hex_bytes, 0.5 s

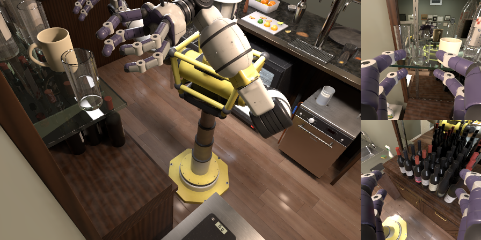R -375 624 1242, -17 50 -85, -98 2 20, 202, tips 29 -117 235, 29 116 235, -29 116 235, -29 -116 235. L -162 410 625, -69 9 -72, -72 0 69, 77, tips 29 51 234, 29 -51 235, -29 -51 234, -29 51 234. Camera 1059, 2 75 67, 100 -3 0

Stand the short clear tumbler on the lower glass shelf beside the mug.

8008007FF80080080000080080080080080080080080080080080080079580640D8008008009E1800800800800800800800800800800800800
